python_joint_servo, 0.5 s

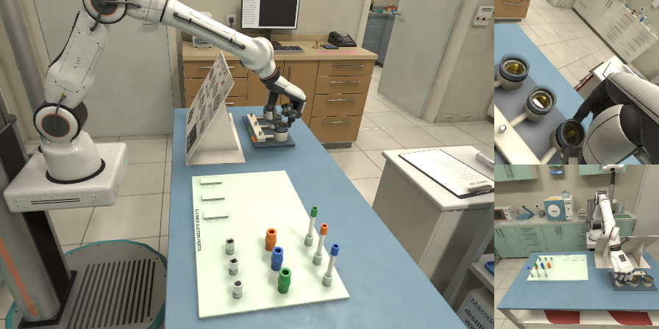R joints -2 24 90 10 38 -41, 745 86 72, -1 0 -100, 94 34 -1, 26, tips 21 33 176, 22 99 178, 9 62 98, -14 57 88, -30 57 79. Torso joints 450. Base. Camera 440 -939 541, 15 84 -52, 99 -16 4
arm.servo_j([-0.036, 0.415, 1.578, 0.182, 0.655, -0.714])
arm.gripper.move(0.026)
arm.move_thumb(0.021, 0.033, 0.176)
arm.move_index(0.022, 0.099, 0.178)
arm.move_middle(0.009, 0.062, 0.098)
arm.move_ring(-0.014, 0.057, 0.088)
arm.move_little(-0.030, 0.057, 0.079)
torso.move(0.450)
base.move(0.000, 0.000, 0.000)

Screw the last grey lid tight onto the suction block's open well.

arm.servo_j([-0.145, 0.382, 1.624, -0.453, 0.611, 0.277])
arm.gripper.move(0.011)
arm.move_thumb(0.023, 0.048, 0.174)
arm.move_index(0.023, 0.086, 0.175)
arm.move_middle(0.009, 0.062, 0.091)
arm.move_ring(-0.015, 0.058, 0.081)
arm.move_little(-0.030, 0.059, 0.074)
